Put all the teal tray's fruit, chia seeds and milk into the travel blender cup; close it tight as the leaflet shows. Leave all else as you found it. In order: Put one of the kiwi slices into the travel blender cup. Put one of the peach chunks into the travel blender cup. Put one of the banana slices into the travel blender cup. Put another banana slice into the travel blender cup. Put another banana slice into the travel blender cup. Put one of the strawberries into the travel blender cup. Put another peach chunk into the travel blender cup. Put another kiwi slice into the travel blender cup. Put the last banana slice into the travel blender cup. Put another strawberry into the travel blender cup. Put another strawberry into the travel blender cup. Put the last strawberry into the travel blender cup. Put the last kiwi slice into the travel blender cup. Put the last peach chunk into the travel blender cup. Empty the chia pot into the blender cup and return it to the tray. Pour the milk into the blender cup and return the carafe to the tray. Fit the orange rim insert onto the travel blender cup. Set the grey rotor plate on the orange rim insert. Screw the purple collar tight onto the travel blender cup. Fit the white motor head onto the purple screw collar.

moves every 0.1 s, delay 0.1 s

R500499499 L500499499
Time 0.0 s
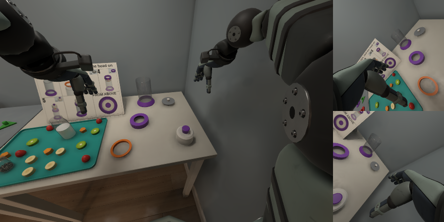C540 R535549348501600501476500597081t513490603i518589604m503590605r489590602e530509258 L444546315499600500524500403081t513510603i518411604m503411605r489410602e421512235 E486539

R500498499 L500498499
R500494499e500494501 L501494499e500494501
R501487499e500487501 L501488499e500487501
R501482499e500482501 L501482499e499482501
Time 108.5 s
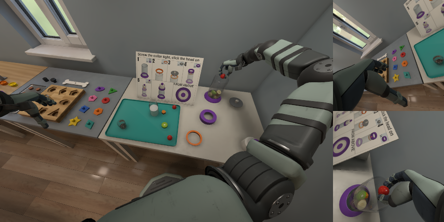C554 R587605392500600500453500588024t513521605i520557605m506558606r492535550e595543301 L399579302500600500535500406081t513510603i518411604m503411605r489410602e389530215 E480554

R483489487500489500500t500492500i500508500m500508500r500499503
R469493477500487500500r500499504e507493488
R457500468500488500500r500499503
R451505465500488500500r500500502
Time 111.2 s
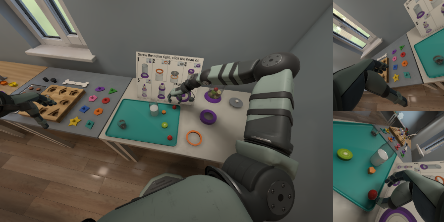C554 R514636365500600500404500527042t513512604i520567605m506566606r492534555e576546316 L399579301500600500535500406081t513510603i518411604m503411605r489410602e389530215 E480554

R499517498
R499523498m500499500
R500524499t500502500i500498500m500499500
R500521499t500502500i500499500
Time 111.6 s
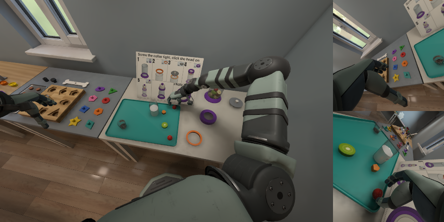C554 R514644365501600500404501527040t513513605i520566605m506565605r492534555e574550318 L399579302500600500535500406081t513510603i518411604m503411605r489410602e389530215 E480554

R500514499500500501500t500506500i500497500m500497500r500500498
R500506498t500501500i500499500m499500500r500500501
R501501499t500505500i500497500m500497500r500500499
Rt500499500i500499500m499500500r500500501
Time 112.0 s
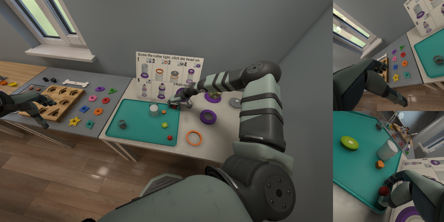C554 R513649365500600500404500527035t513516605i520563605m505564605r492534555e573554320 L399579301500600500535500406081t513510603i518411604m503411605r489410602e389530215 E480554

Rt500501500i500498500m500499500
Rt500503500i500496500m500496500
Rt500505500i500495500
Ri500495500m500495500
Rt499505500i500495500m500495500
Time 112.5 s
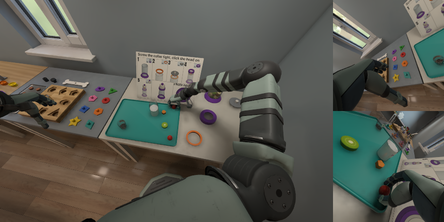C554 R514649365500600500404500527027t513520605i520559605m505560605r492534555e573554320 L399579301500600500535500406081t513510603i518411604m503411605r489410602e389530215 E480554

Rt499500500i500496500m500495500
Rt500504499i500499499m500499499
Rt501507498i500499499m500499499r500500498
Rm500500499
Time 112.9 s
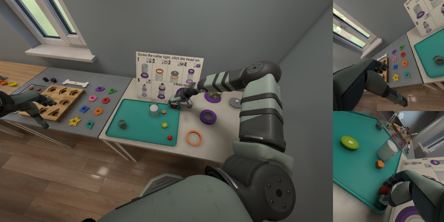C554 R514649365500600500404500527024t513520605i520556605m505557605r492534555e573554320 L399579301500600500535500406081t513510603i518411604m503411605r489410602e389530215 E480554

Rt501507499i500497500m500497500r500500497
Ri499496500m500496499
Rr500500498
Rr500500498
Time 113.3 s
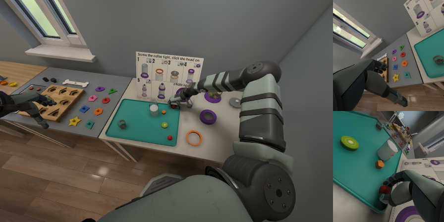C554 R514649365500600500404500527022t513522605i520557606m505558605r492534552e573554320 L399579301500600500535500406081t513510603i518411604m503411605r489410602e389530215 E480554

R501498499
R501488499500503500500
R503476500500506500500r500501499
R509462502501509500500
